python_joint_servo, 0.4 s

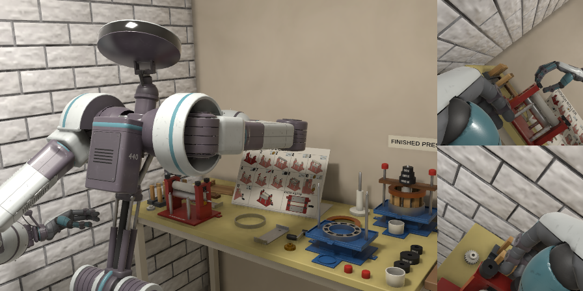R joints 98 16 -87 107 73 -57 13, 533 252 182, 0 0 -100, 18 98 0, 31, tips 22 34 153, 34 83 155, 10 88 155. L joints -47 1 44 122 141 -65 -24, 134 369 83, 46 -89 -4, -89 -46 -4, 60, tips 21 -18 153, 30 -98 155, 6 -98 154. Torso joints 514. Base. Camera -933 -863 675, 84 50 -20, 51 -86 -5
right.servo_j([1.712, 0.275, -1.515, 1.875, 1.268, -0.997, 0.234])
right.gripper.move(0.031)
right.move_thumb(0.022, 0.034, 0.153)
right.move_index(0.034, 0.083, 0.155)
right.move_middle(0.010, 0.088, 0.155)
left.servo_j([-0.817, 0.020, 0.763, 2.125, 2.452, -1.129, -0.419])
left.gripper.move(0.060)
left.move_thumb(0.021, -0.018, 0.153)
left.move_index(0.030, -0.098, 0.155)
left.move_middle(0.006, -0.098, 0.154)
torso.move(0.514)
base.move(0.000, 0.000, 0.000)

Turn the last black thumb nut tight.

right.servo_j([1.724, 0.231, -1.515, 1.800, 1.289, -0.996, 0.209])
right.gripper.move(0.029)
right.move_thumb(0.021, 0.034, 0.154)
right.move_index(0.034, 0.082, 0.155)
right.move_middle(0.009, 0.082, 0.154)
left.servo_j([-0.818, 0.017, 0.765, 2.126, 2.455, -1.132, -0.421])
left.move_thumb(0.022, -0.018, 0.153)
torso.move(0.513)
base.move(0.000, 0.000, -0.001)
